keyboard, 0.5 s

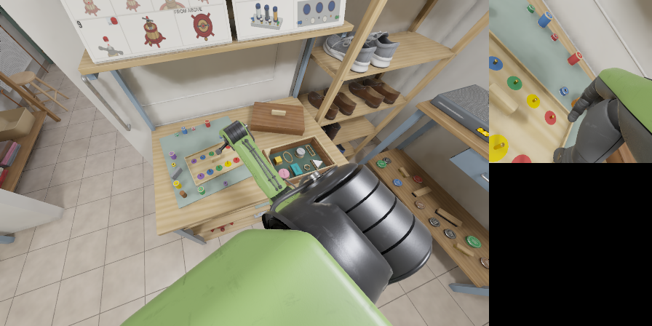R -65 606 478, 19 97 13, -55 0 84, 23, tips 15 20 124, 15 73 126, 6 43 74, -10 40 66. Base. Camera 1573, 0 85 53, 100 0 0

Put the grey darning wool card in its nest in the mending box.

> a1 x1 B 0 0 14.8
